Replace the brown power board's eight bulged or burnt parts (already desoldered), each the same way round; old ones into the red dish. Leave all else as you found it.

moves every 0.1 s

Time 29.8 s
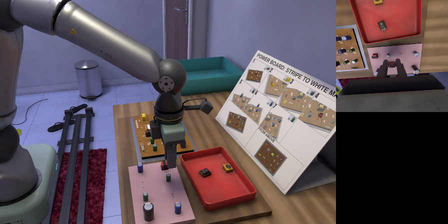C530 R499614390501600500522500402024e415519402

R487500548500500501500
R486500548
R486501548
R486500548500500500500
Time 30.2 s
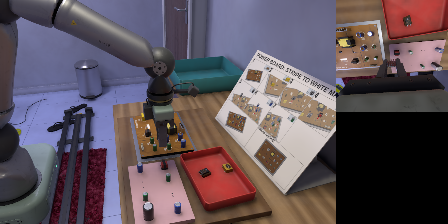C530 R492613414500600500522500402024e410517407

R487500547
R486500548
R487500548
R487500548
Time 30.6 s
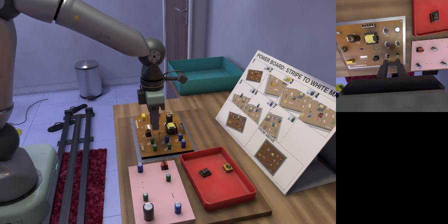C530 R486613436500600500522500402024e408516412

R487500547
R487501547
R488505542
R490510536
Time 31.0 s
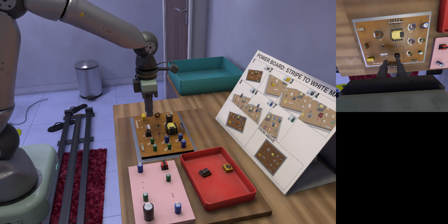C530 R480614456500600500522500402024e408517417

R494513522
R497513509
R499508502
hold
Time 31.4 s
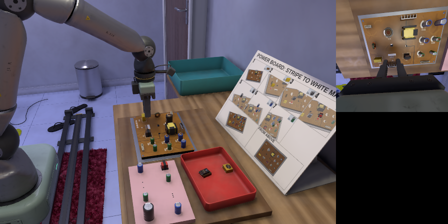C530 R478619462500600500522500402024e411518419

hold
hold
hold
R500504500
R500509499
